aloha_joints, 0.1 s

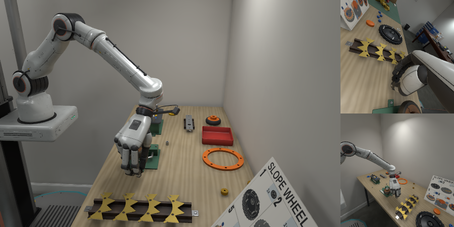R joints 18 40 87 -63 76 98, 604 -322 881, 0 0 -100, -42 -91 0, 23, tips 21 44 176, 34 88 178, 9 89 178, -14 60 80, -31 60 72. Torso joints 529. Base. Camera 744 -1102 1403, -3 93 -36, 100 4 1
[0.320, 0.706, 1.520, -1.096, 1.318, 1.707, 0.17, 0.021, 0.044, 0.176, 0.034, 0.088, 0.178, 0.009, 0.089, 0.178, -0.014, 0.060, 0.080, -0.031, 0.060, 0.072, 0.529, 0.000, 0.000, 0.000]

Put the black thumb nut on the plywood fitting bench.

[0.327, 0.829, 1.384, -1.094, 1.383, 1.744, 0.06, 0.022, 0.059, 0.172, 0.032, 0.080, 0.175, 0.009, 0.081, 0.174, -0.014, 0.061, 0.079, -0.031, 0.060, 0.072, 0.529, 0.000, 0.000, 0.000]
